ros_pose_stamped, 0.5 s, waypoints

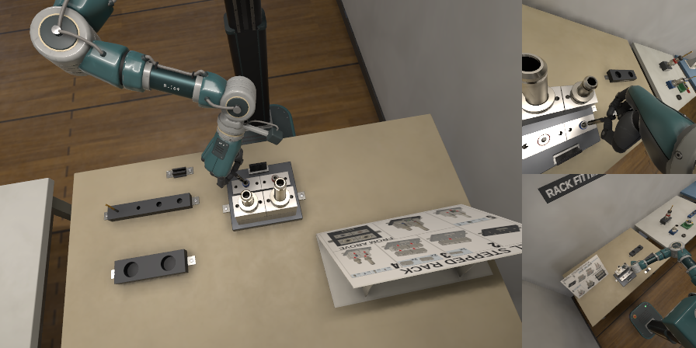R 520 -98 152, -6 7 -100, 72 -69 -9, 1, tips 18 34 106, 20 55 108, 6 45 63, -10 43 55, -22 42 51. Base. Camera 824 -29 869, -38 0 -93, 14 99 -5
pose: {position: {x: 0.5200, y: -0.0977, z: 0.1518}, orientation: {x: -0.920, y: -0.390, z: 0.014, w: 0.041}}
gripper: {position: 0.0006}
thumb: {thumb_x: 0.0175, thumb_y: 0.0344, thumb_z: 0.1062}
index: {index_x: 0.0196, index_y: 0.0546, index_z: 0.1080}
middle: {middle_x: 0.0062, middle_y: 0.0455, middle_z: 0.0627}
ring: {ring_x: -0.0101, ring_y: 0.0432, ring_z: 0.0554}
little: {little_x: -0.0220, little_y: 0.0422, little_z: 0.0506}
base: {forward: 0.0000, left: 0.0000, turn_left: 0.000}

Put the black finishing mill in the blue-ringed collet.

pose: {position: {x: 0.5196, y: -0.0911, z: 0.1438}, orientation: {x: -0.920, y: -0.390, z: 0.014, w: 0.041}}
gripper: {position: 0.0000}
thumb: {thumb_x: 0.0181, thumb_y: 0.0381, thumb_z: 0.1040}
index: {index_x: 0.0199, index_y: 0.0502, index_z: 0.1054}
middle: {middle_x: 0.0062, middle_y: 0.0451, middle_z: 0.0631}
ring: {ring_x: -0.0104, ring_y: 0.0426, ring_z: 0.0556}
little: {little_x: -0.0216, little_y: 0.0422, little_z: 0.0505}
